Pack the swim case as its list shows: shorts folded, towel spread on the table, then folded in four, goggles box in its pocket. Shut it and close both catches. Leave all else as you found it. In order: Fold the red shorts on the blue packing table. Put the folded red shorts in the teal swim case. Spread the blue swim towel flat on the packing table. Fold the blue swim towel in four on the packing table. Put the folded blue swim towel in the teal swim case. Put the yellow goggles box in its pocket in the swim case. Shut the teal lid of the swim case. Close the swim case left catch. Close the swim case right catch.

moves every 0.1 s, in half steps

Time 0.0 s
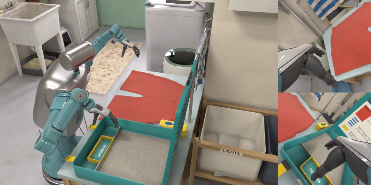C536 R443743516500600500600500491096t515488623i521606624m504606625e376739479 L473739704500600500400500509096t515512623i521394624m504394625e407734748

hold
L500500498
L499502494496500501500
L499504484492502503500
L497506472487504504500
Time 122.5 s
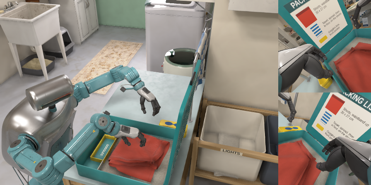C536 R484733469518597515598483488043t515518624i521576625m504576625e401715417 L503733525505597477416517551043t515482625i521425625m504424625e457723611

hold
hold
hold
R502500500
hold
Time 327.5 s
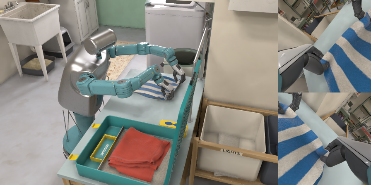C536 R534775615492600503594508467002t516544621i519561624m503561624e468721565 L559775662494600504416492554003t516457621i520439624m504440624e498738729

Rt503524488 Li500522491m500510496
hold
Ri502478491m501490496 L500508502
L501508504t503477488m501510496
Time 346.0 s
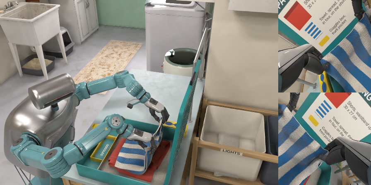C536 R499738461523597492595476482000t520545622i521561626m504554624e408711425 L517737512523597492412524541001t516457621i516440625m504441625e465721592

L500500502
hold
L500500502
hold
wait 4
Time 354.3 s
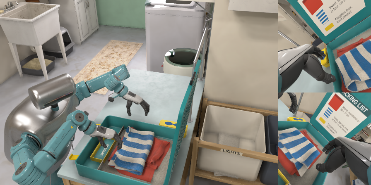C536 R456734468515599506598486486050t515515624i521579625m504579625e387709409 L488737529512599492401513509075t515498624i521409625m504409626e462717604

R493492481508496497500 L535500512494470499500e493478497
R492492479508496497500 L535500512494470499500e496484499
R492492479510494496500 L539502512494470499500e497484492
R492492479510494496500 L541500511492468499500e496482490
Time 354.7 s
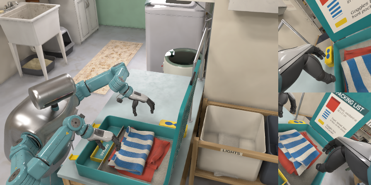C536 R455732464517598513598484488050t515515624i521579625m504579625e382712405 L496737531514599491402513486075t515498624i521409625m504409626e461714603

R490490479509494494500 L538496510492466499500e498482488
R492492477507494495500 L538500510492466499500e501488484
R492492477510494496500 L540502509494466499500e497484482
R492490479510494496500 L540500509494466499500e497482482
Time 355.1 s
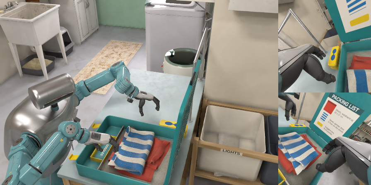C536 R453730459520596520598482492050t515515624i521579625m504579625e375716401 L505737533517598489408511462075t515498624i521409625m504409626e460710600

R490490479510494496500 L540500507492468499500
R492490477509494494500 L542502507490468500500
R492492477509494494500 L542510507490468502500
R492492477508494497500 L541512505490468502500e506502475
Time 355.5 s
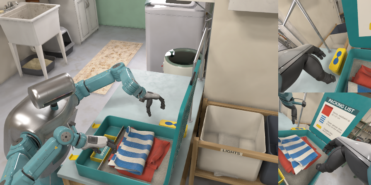C536 R451728455522594527598479495050t515515624i521579625m504579625e369719398 L513738535519597486420507440075t515498624i521409625m504409626e461710594

R492490479508494497500 L538514506490468500500e503494473
R493490481508496497500 L537514504490468500500e502494475
R493492481510496496500 L537516504490470502500e503502471
R493492481510494496500 L537520504490472502500e505508471
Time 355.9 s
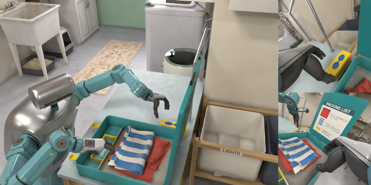C536 R450726451523591533597476497050t515515624i521579625m504579625e364723396 L521741535521596484436501423075t515498624i521409625m504409626e462709588

R493492481508494497500 L535522504490472502500
R493492481506496497500 L533520502492474499500
R493494483506496497500 L531520501492476499500
R495496485508496497500 L531520501492476501500
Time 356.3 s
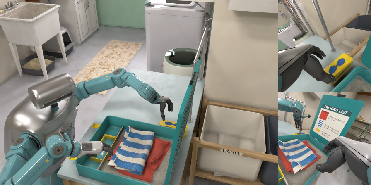C536 R448725447524589538597474499050t515515624i521579625m504579625e360725395 L529746536524595482451495413075t515498624i521409625m504409626e463712582

R496494487508496497500 L527518501492478501500
R496494487506496497500 L524518500494480501500
R494496487504496497500 L522516500496482501500
R496496489504496497500 L518514501496484501500
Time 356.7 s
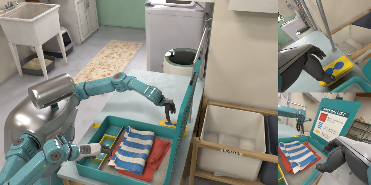C536 R447724445525587543596472501050t515515624i521579625m504579625e357727395 L534749536525595481464491407075t515498624i521409625m504409626e464715574

R497496492 L514510500496490499500
L508504501498496498500
hold
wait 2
L500502500
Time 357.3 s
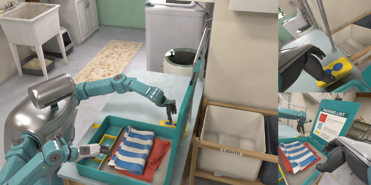C536 R447723444525586543596471501050t515515624i521579625m504579625e356727395 L535750536526595481467490406075t515498624i521409625m504409626e464716572

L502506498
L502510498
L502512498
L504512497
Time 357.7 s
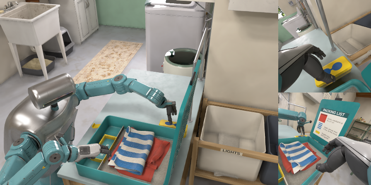C536 R447723444525586543596471501050t515515624i521579625m504579625e356727395 L536752536526595481467490406075t515498624i521409625m504409626e464717572

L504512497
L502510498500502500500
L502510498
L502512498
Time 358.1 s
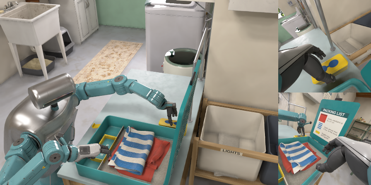C536 R447723444525586543596471501050t515515624i521579625m504579625e356727395 L536755535526595480467490406075t515498624i521409625m504409626e464718572

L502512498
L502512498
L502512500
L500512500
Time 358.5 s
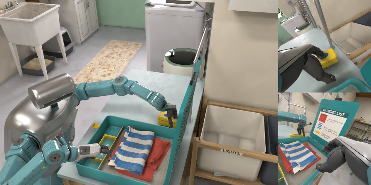C536 R447723444525586543596471501050t515515624i521579625m504579625e356727395 L536757535526595480467490406075t515498624i521409625m504409626e464720572

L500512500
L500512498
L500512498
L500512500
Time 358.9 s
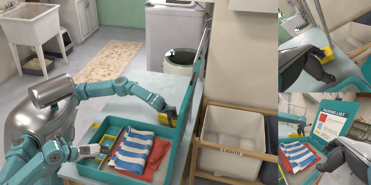C536 R447723444525586543596471501050t515515624i521579625m504579625e356727395 L536760534526594480466490406075t515498624i521409625m504409625e465721572

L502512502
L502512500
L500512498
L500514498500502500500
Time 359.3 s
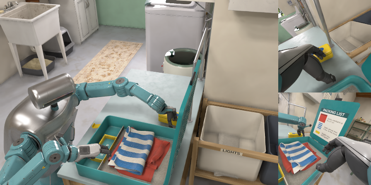C536 R447723444525586543596471501050t515515624i521579625m504579625e356727395 L536762534526595481466490406075t515498624i521409625m504409626e465722572

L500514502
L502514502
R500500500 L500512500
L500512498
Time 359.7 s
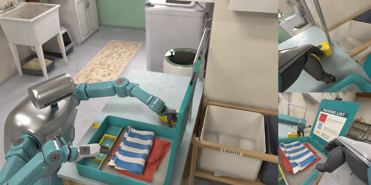C536 R447723444525586543596471501050t515515624i521579625m504579625e356727395 L536765535526595480466490407075t515498624i521409625m504409626e466724573

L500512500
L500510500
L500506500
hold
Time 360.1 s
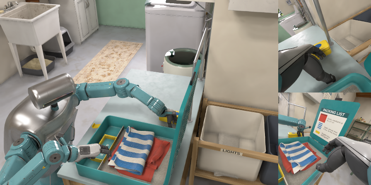C536 R447723444525586543596471501050t515515624i521579625m504579625e356727395 L536766534526595480466490407075t515498624i521409625m504409626e466725573

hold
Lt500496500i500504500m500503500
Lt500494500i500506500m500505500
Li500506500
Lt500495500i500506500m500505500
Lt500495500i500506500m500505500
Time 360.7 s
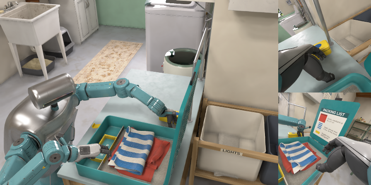C536 R447723444525586543596471501050t515515624i521579625m504579625e356727395 L536766534526595480466490407063t515493624i521415625m504414626e466725573

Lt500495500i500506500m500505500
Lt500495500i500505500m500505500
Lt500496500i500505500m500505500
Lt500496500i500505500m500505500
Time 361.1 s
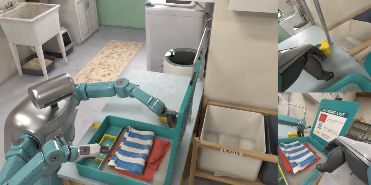C536 R447723444525586543596471501050t515515624i521579625m504579625e356727395 L536766534526595480466490407052t515487624i521422625m504420626e466725573

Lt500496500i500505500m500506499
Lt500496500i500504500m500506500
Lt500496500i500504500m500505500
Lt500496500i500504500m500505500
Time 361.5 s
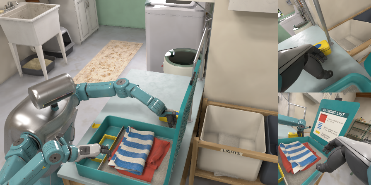C536 R447723444525586543596471501050t515515624i521579625m504579625e356727395 L536766534526595480466490407041t515483624i521427625m504427625e466725573

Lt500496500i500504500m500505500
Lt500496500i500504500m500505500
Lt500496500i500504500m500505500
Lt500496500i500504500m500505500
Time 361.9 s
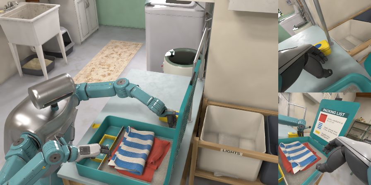C536 R447723444525586543596471501050t515515624i521579625m504579625e356727395 L536766534526595480466490407031t515478624i521432625m504432625e466725573

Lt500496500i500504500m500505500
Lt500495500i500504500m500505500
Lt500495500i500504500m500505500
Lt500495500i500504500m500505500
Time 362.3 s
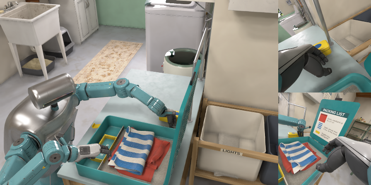C536 R447723444525586543596471501050t515515624i521579625m504579625e356727395 L536766534526595480466490407021t515473624i521437625m504438625e466725573

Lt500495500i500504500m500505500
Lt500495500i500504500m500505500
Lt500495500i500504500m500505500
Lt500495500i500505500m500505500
